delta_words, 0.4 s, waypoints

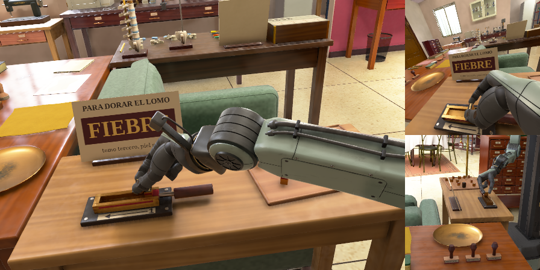R -147 368 496, -72 69 -2, -1 2 100, 6, tips 20 38 148, 21 71 150, 9 53 76, -13 51 67. Camera 1213, -4 49 87, 100 7 0

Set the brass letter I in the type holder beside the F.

R right 1 down 15 away 1 tipaway 0 close 6t502510498i501490497m500501499r500501500
